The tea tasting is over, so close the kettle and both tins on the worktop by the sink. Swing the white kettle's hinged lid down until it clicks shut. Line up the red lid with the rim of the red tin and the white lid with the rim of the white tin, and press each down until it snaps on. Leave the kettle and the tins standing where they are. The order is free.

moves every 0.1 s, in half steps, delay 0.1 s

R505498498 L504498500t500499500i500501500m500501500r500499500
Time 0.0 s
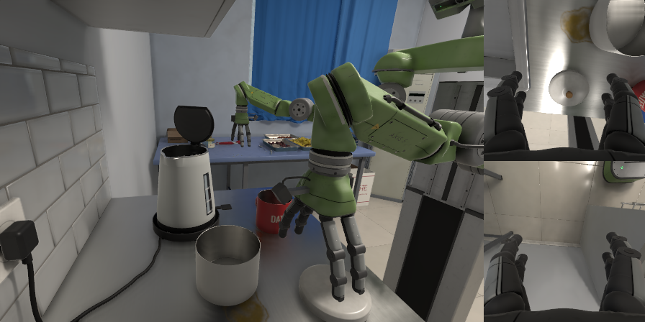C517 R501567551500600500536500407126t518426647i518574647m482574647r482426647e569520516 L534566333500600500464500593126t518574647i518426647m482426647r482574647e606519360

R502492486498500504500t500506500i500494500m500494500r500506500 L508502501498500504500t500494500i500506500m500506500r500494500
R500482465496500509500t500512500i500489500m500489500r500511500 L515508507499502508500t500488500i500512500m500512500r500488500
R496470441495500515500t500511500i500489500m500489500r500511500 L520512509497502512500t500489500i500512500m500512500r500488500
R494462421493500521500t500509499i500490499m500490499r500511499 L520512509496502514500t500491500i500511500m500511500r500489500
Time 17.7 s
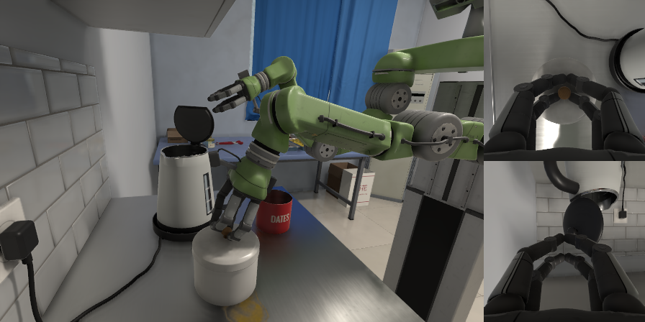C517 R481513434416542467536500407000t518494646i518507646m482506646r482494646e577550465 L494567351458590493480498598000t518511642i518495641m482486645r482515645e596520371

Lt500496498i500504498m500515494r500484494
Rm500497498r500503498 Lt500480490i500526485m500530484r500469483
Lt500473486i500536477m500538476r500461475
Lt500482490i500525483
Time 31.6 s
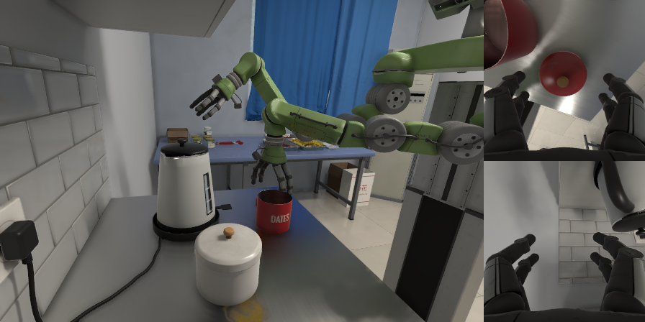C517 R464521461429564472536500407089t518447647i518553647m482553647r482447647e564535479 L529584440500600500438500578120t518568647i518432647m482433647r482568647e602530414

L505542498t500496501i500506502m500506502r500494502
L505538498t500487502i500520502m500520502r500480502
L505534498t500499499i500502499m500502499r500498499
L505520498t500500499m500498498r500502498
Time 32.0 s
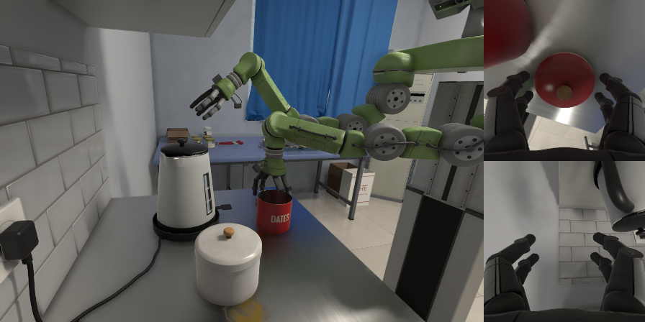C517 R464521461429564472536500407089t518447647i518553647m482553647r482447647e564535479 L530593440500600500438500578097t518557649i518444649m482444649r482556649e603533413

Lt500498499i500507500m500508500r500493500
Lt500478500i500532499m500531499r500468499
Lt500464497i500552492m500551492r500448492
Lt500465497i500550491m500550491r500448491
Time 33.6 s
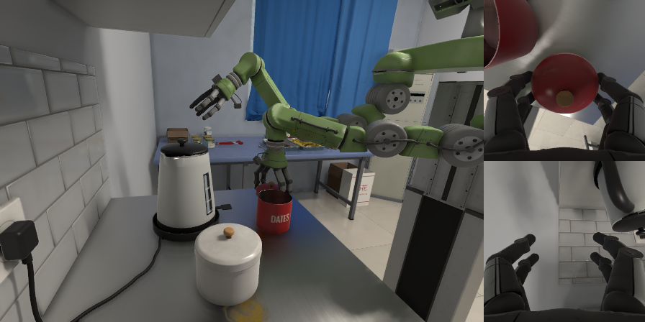C517 R464521461429564472536500407089t518447647i518553647m482553647r482447647e564535479 L530583439500600500438500578094t519556647i518445648m482446648r482555647e603529413

L516432439491500509500
L520452421487500514500
L522470411486500516500
L523482414487500514500
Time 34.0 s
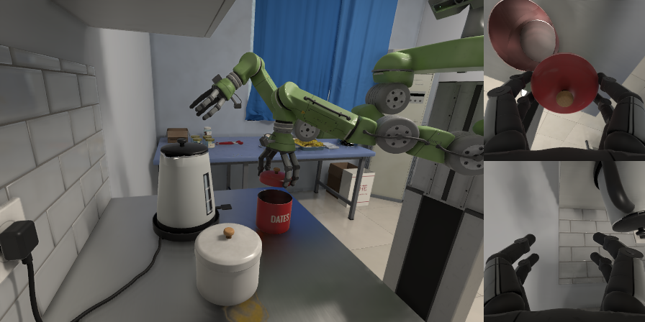C517 R464522461429564472537500407089t518447647i518553647m482553647r482447647e564535479 L532568428493600495438500578094t519556647i518445648m482446648r482555647e608527409

L519490429489500510500
L511494450490500507500
L506496472
L505498489497500501500
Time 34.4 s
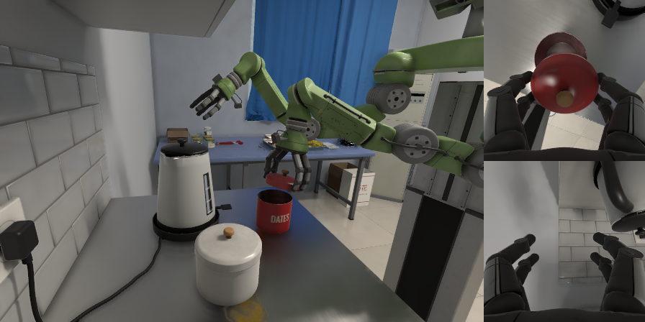C517 R464521461429564472537500407089t518447647i518553647m482553647r482447647e564535479 L535566413484598488438500578094t519556647i518445648m482446648r482555647e615531403

hold
hold
hold
hold
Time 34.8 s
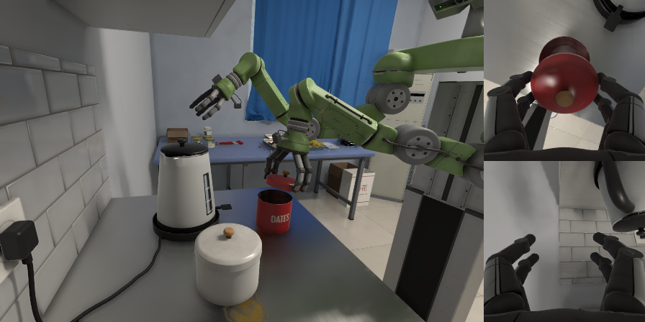C517 R464522461429564472536500407089t518447647i518553647m482553647r482447647e564535479 L535565413484598487438500578094t519556647i518445648m482446648r482555647e616531403

L505498498
L508496497
L511496496
hold
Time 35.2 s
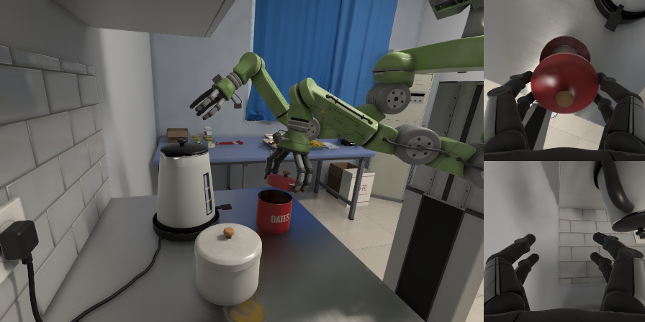C517 R464521461429564472536500407089t518447647i518553647m482553647r482447647e564535479 L535565412484598487438500578094t519556647i518445648m482446648r482555647e616531402

hold
hold
L493510492499500502500
L482520487
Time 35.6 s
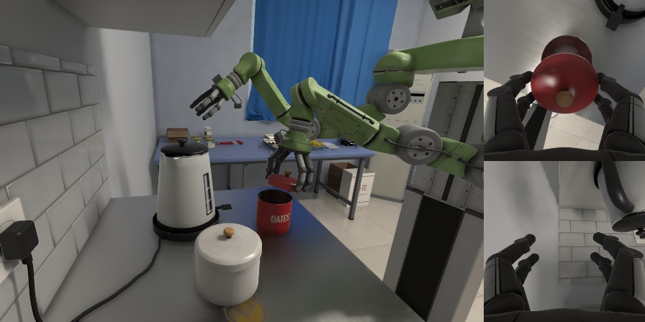C517 R464521461429564472536500407089t518447647i518553647m482553647r482447647e564535479 L536565412484598487438500578094t519556647i518445648m482446648r482555647e616532402

L477524483501500503500
L480520482
L486516483
L492508488
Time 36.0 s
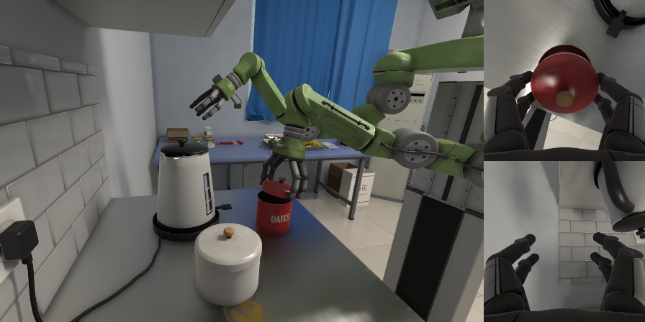C517 R464522461429564472536500407089t518447647i518553647m482553647r482447647e564535479 L531570409483598487438500578094t519556647i518445648m482446648r482555647e613534401

L495502491501500498500
L495502491504500495500
L494504493509500489500
L495510491514500484500
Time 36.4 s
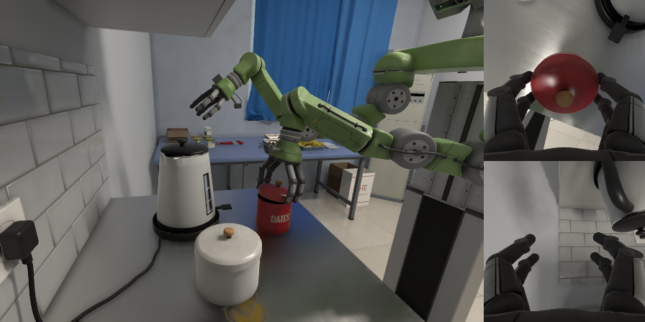C517 R464521461429564472536500407089t518447647i518553647m482553647r482447647e564535479 L529571407485598488438500578094t519556647i518445648m482446648r482555647e611533400

L496508494516500483500
L500510496515500482500
L503512497509500489500
L505516498t499466497i501549492m501549492r501449492
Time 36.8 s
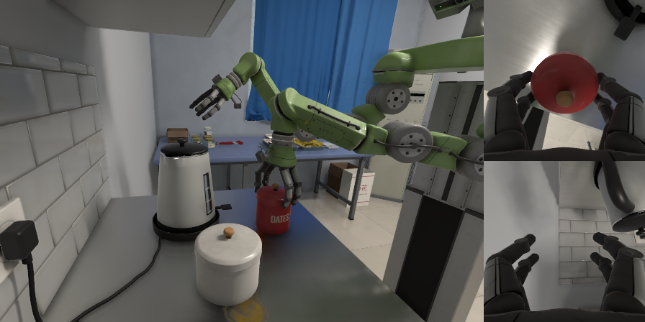C517 R464522461429564472536500407089t518447647i518553647m482553647r482447647e564535479 L528574407499600499438500578094t519556647i518445648m482446648r482555647e604528397

L506522501i501549492m501549492r501449492
L507532499i501549492m501549492r501449492
L507544499i501550492m501549492r501450492
L505552498
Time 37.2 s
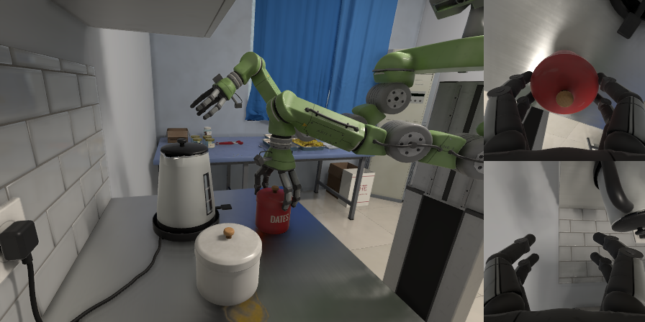C517 R465521461429564472536500407089t518447647i518553647m482553647r482447647e564535479 L528576407498600499438499578094t519556647i518445648m482446647r482555647e604529397

L505554498
hold
hold
L505536498t500483501i500526500m500526500r500474500
